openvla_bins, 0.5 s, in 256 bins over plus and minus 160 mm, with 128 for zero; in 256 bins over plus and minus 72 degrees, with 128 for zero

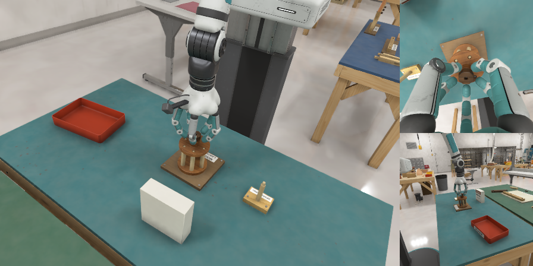R -11 1 768, -10 77 63, 23 -60 77, 39, tips 0 -28 146, 27 -8 146, 16 22 146, -16 23 146, -26 -9 147. Camera 617, 10 -77 -63

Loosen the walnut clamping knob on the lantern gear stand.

128 128 128 128 126 127 48 128 131 129 125 129 128 126 125 128 130 126 128 131 129 128
